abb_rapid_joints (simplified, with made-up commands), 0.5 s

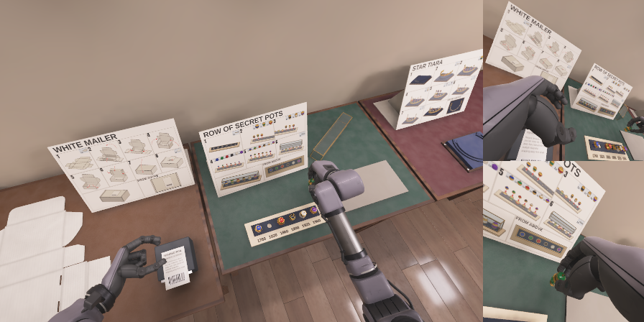R joints -1 16 103 5 -66 20, 476 -380 122, 0 1 -100, 97 -26 0, 12, tips 14 33 124, 22 61 125, 5 59 126, -12 43 56, -28 40 51. L joints -26 23 134 52 -51 51, 370 172 235, 9 -90 -43, -95 -20 23, 47, tips 15 -16 124, 23 -78 125, 5 -79 125, -11 -40 66, -27 -37 59. Torso joints 581. Base. Head -17 60. Camera 223 -20 877, 47 -15 -87, -30 -96 0
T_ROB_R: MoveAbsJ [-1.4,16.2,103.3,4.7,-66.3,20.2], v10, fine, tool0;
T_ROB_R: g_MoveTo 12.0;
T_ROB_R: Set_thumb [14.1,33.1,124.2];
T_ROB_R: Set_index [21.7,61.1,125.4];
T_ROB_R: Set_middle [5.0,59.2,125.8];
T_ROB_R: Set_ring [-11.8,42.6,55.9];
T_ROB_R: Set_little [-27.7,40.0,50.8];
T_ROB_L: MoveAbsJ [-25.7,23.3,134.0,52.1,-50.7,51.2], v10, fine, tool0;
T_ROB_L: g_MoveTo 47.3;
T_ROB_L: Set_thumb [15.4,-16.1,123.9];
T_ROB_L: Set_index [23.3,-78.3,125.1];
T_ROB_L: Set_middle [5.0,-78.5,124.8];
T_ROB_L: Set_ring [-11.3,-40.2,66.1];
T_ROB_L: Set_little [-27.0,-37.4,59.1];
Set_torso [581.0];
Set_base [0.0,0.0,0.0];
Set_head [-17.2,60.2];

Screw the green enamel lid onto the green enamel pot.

T_ROB_R: MoveAbsJ [8.0,15.4,95.5,32.4,-72.3,-1.5], v300, fine, tool0;
T_ROB_R: g_MoveTo 0.0;
T_ROB_R: Set_thumb [16.3,50.1,118.1];
T_ROB_R: Set_index [20.7,53.3,123.1];
T_ROB_R: Set_middle [5.0,51.2,122.6];
T_ROB_R: Set_ring [-11.6,42.7,56.4];
T_ROB_R: Set_little [-27.5,40.2,51.5];
T_ROB_L: MoveAbsJ [-10.4,18.9,116.6,57.4,-58.2,60.2], v200, fine, tool0;
T_ROB_L: g_MoveTo 45.1;
T_ROB_L: Set_thumb [15.4,-17.0,124.9];
T_ROB_L: Set_index [23.2,-76.1,125.1];
T_ROB_L: Set_middle [5.0,-77.3,125.8];
T_ROB_L: Set_ring [-11.3,-40.2,66.7];
T_ROB_L: Set_little [-27.0,-37.4,60.1];
Set_base [0.0,-0.1,0.0];
